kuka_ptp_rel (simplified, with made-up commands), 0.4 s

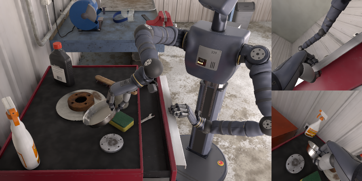R joints 111 6 -111 55 -113 88 -88, 730 -128 271, 18 -16 -97, 68 -69 24, 0, tips 15 40 123, 20 55 125, 3 51 125, -12 53 122, -28 59 109. L joints 48 33 -110 104 -108 -71 145, 400 -48 73, 61 -79 -4, -2 4 -100, 13, tips 16 -33 123, 21 -61 125, 4 -61 124, -12 -61 121, -28 -60 109. Torso joints 747. Camera 1272 364 877, -66 -48 -58, -59 81 0

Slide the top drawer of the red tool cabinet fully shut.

R: PTP_REL {A1 -6.25, A2 0.99, A3 -7.49, A4 -5.12, A5 -12.26, A6 -13.82, A7 1.04}
L: PTP_REL {A1 2.24, A2 -10.71, A3 2.87, A4 -10.75, A5 4.91, A6 2.67, A7 2.07}
L: GRIP(0.1)
L: SET_thumb({thumb_x 1.2, thumb_y 0.5, thumb_z 0.5})
L: SET_middle({middle_x 0.3, middle_y -1.1, middle_z 0.8})
L: SET_ring({ring_x 1.2, ring_y -0.7, ring_z 0.5})
